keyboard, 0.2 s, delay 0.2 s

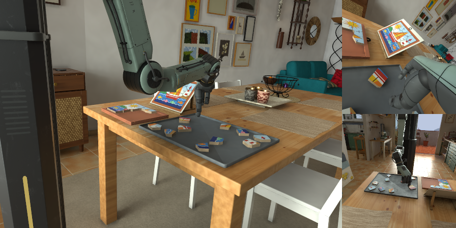R 145 300 1148, -1 100 4, 8 -4 100, 37, tips 19 18 149, 19 94 150, 8 53 89, -13 48 80. Base. Camera 371, 1 27 96, 100 -5 0

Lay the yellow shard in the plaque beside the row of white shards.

> d41 f7 s15 k1 e5
